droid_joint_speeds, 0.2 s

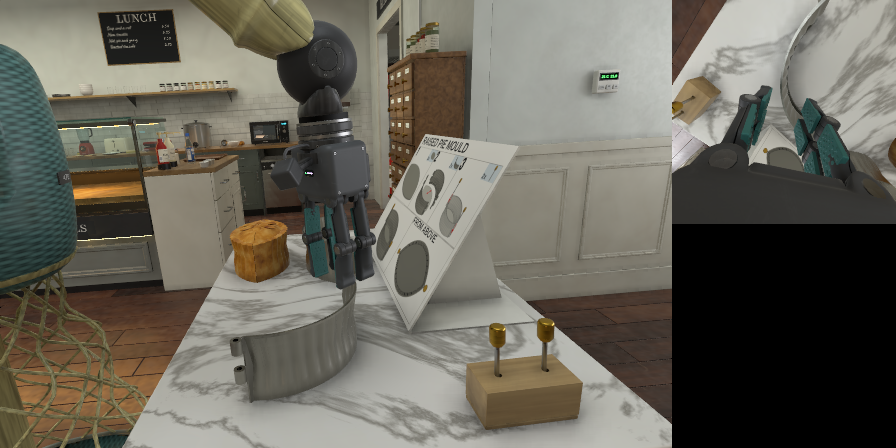R joints 150 37 -7 100 -40 -45 -21, 693 -562 141, 6 -1 -100, -38 92 -3, 42. Torso joints 667. Camera 585 -1006 316, 22 94 -26, 97 -24 -6

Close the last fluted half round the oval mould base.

[-0.09, 0.33, 0.23, -0.26, -0.01, -0.54, -0.82, 0.63, 0.005]
